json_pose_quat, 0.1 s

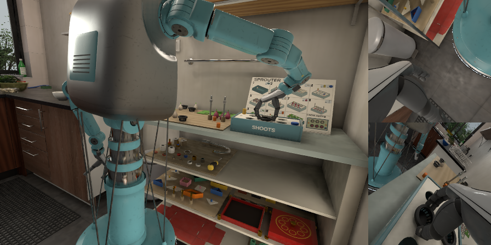R 494 -407 839, 1 0 -100, -12 99 0, 48, tips 15 15 124, 24 77 125, 6 77 125. L 28 340 444, -54 17 -83, -84 -1 54, 96, tips 15 12 123, 21 -106 124, 4 -106 125. Base. Camera -438 -659 1007, 76 61 -23, 63 -78 4
{"right": {"position": [0.494, -0.407, 0.839], "rotation": [0.006, -0.061, 0.998, 0.000], "gripper": 0.048, "thumb": [0.015, 0.015, 0.124], "index": [0.024, 0.077, 0.125], "middle": [0.006, 0.077, 0.125]}, "left": {"position": [0.028, 0.340, 0.444], "rotation": [0.142, 0.663, -0.689, -0.258], "gripper": 0.096, "thumb": [0.015, 0.012, 0.123], "index": [0.021, -0.106, 0.124], "middle": [0.004, -0.106, 0.125]}, "base": [0.000, 0.000, 0.000]}

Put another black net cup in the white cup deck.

{"right": {"position": [0.493, -0.407, 0.837], "rotation": [0.006, -0.061, 0.998, -0.001], "gripper": 0.050, "thumb": [0.015, 0.014, 0.124], "index": [0.024, 0.079, 0.125], "middle": [0.006, 0.079, 0.125]}}
